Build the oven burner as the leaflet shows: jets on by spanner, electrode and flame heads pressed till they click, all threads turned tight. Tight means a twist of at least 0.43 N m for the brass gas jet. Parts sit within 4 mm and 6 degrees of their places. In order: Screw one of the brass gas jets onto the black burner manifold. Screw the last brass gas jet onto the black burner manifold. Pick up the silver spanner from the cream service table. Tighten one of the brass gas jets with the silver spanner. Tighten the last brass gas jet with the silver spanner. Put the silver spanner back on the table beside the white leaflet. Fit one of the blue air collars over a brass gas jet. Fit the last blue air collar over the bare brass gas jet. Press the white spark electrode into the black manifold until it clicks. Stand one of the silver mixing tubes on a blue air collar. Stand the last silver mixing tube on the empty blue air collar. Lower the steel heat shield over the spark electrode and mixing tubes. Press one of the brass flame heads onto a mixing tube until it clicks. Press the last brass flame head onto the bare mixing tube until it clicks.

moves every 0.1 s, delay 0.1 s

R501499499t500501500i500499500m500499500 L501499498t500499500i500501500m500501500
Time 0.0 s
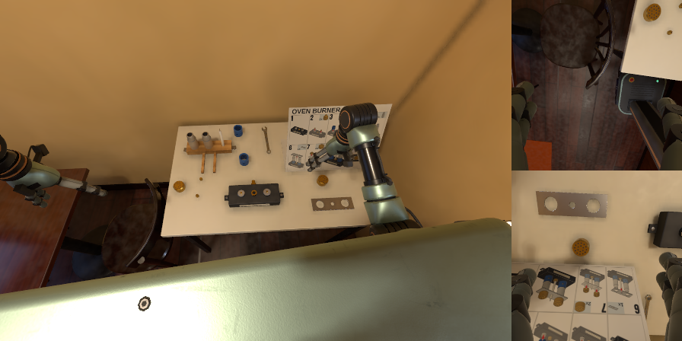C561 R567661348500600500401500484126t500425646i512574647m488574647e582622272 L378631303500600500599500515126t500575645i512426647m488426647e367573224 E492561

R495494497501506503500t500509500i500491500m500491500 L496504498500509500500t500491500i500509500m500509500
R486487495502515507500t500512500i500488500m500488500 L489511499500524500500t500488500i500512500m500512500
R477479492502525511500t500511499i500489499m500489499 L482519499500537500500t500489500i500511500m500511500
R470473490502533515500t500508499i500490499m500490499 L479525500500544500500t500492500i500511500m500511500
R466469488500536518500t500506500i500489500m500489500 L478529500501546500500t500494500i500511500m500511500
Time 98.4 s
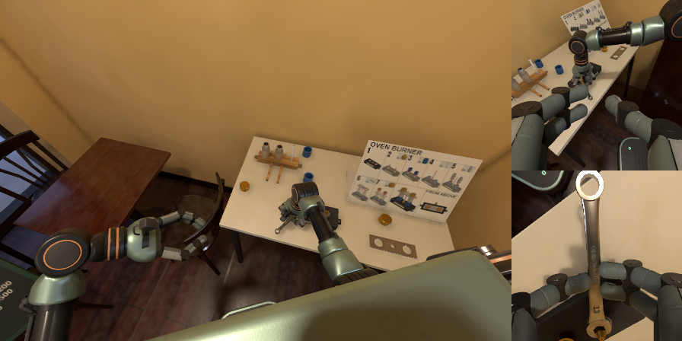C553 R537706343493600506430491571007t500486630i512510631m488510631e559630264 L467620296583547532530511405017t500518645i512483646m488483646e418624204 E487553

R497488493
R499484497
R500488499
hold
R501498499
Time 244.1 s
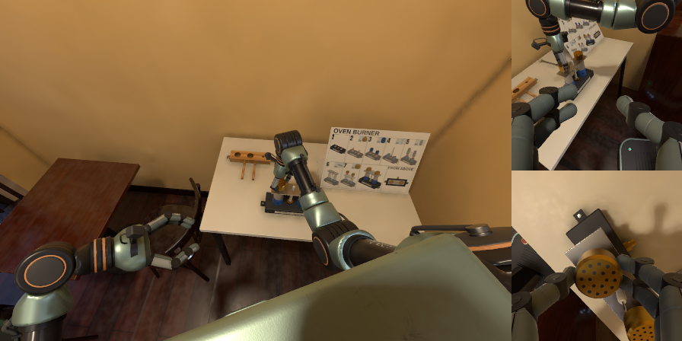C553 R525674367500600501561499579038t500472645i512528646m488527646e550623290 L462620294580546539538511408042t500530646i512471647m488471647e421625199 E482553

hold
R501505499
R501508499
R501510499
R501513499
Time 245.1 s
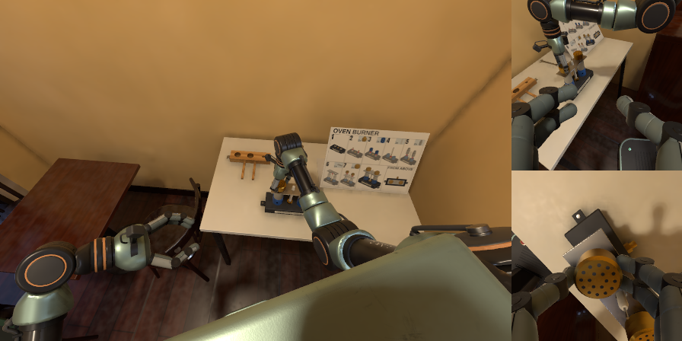C553 R525676367500600502561499579038t500472645i512528646m488527646e550623291 L462620295580546539538511408042t500530646i512471647m488471647e421625200 E482553

R500497499
R500497499
hold
hold
hold
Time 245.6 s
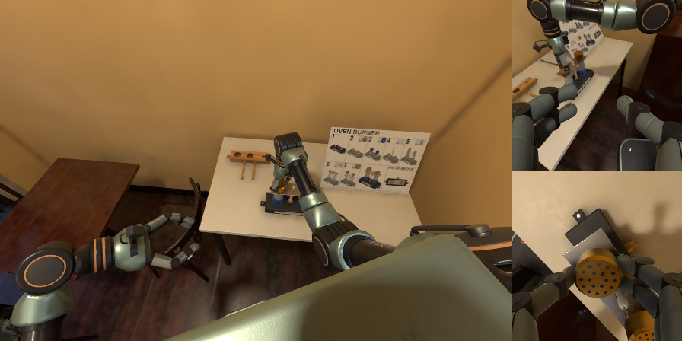C553 R525676366500600501561499579038t500472645i512528646m488527646e550623290 L462620294580546539538511408042t500530646i512471647m488471647e421625198 E482553

Rt500522492i500482495m500483495
Rt500508498i500494499m500494499
Rt500499500i500501500m500501500
Rt500498500i500502500m500502500
Rt500497500i500503500m500503500
Rt500497500i500504500m500504500
Rt500493500i500506500m500507500
hold
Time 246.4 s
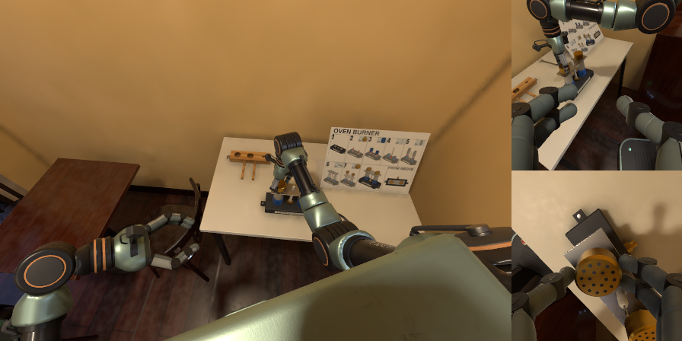C553 R525675366500600501561499579046t500468645i512532647m488531647e550623290 L462620294580546539538511408042t500530646i512471647m488471647e421625199 E482553

R501500499
hold
R501498498
R501489498
R501479499
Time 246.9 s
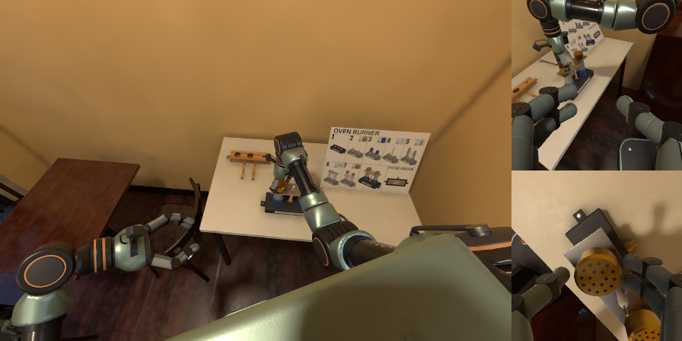C553 R525675366500600501561499579057t500462645i512536647m488536646e550623290 L462620294580546539538511408042t500530646i512471647m488471647e421625199 E482553

R500475499
R500479499
R500488499
R501494500
hold
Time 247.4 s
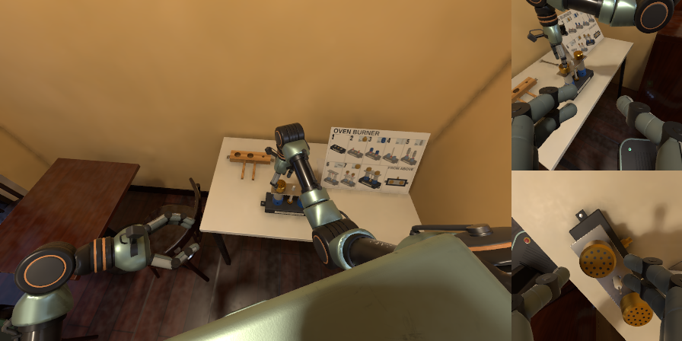C553 R525666366500600501561499579057t500462645i512536647m488536646e550622291 L462620294580546539538511408042t500530646i512471647m488471647e421625199 E482553

hold
R498489489501492505500
R495477479503484510500
R494465469505477516500
R493460465507474519500
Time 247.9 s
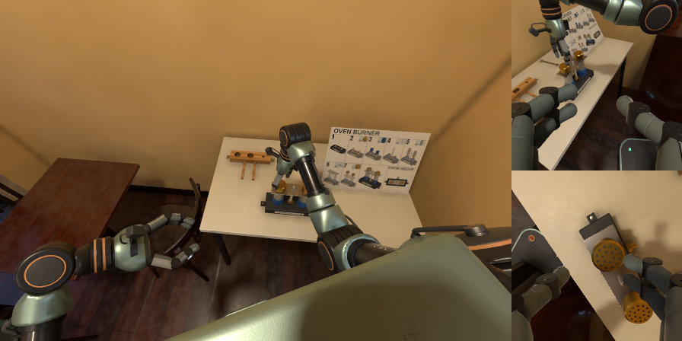C553 R524658359487599504545502589057t500462645i512536647m488536646e556625285 L463620294580546539538511408042t500530646i512471647m488471647e421625198 E482553

R491458461509472520500
R488459459509473521500
R485461457508475522500
R482464456506478522500
R479468455504481523500
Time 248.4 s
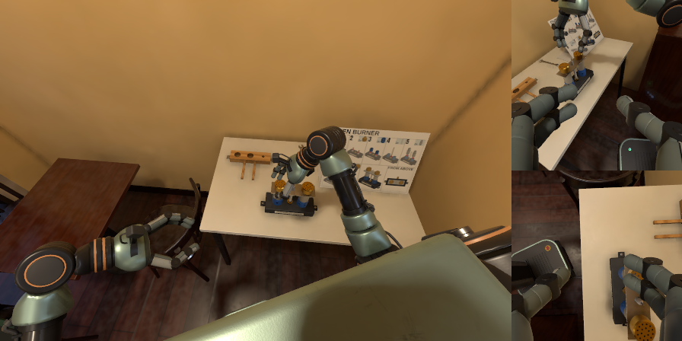C553 R516638339451587504501496600057t500462645i512536647m488536646e578625275 L462620294580546539538511408042t500530646i512471647m488471647e421625199 E482553

R476472454502484523500
R474475453499486524500
R473477453498488523500
R474479457497490522500
R476481460498491521500
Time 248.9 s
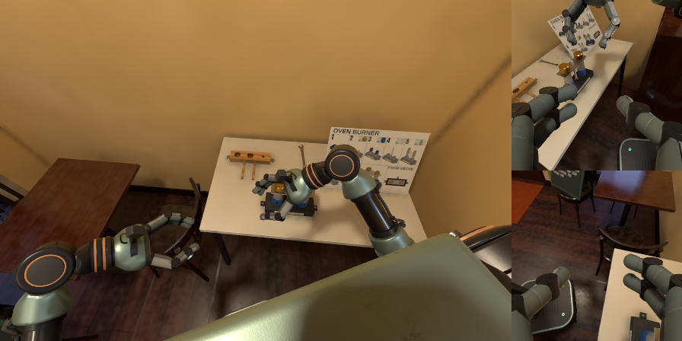C553 R504626318424565491481492598057t500462645i512536647m488536646e589623266 L462620294580546539538511408042t500530646i512471647m488471647e420625199 E482553

R481485469499493517500
R487490477499496512500
R493494487499498507500
hold
hold
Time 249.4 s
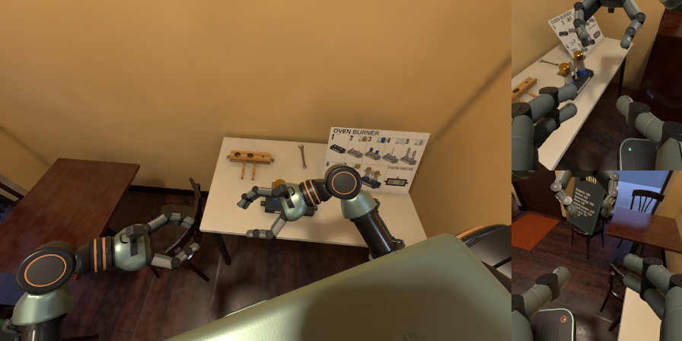C553 R497620306413546483475489596057t500462645i512536647m488536646e588625255 L462620294580546539538511408042t500530646i512471647m488471647e421625199 E482553

hold
hold
hold
hold
hold
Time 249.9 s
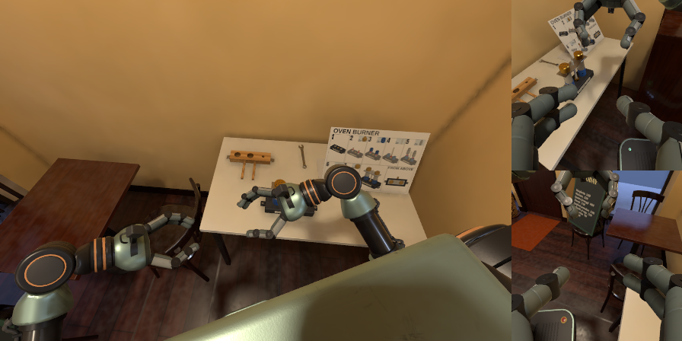C553 R497620306413546483475489596057t500462645i512536647m488536646e588625255 L462620294580546539538511408042t500530646i512471647m488471647e421625199 E482553

hold
hold
hold
hold
hold
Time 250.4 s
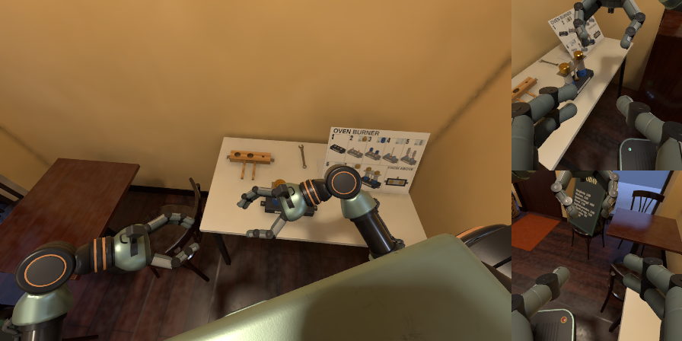C553 R497620306413546483475489596057t500462645i512536647m488536646e588625255 L462620294580546539538511408042t500530646i512471647m488471647e421625199 E482553

done
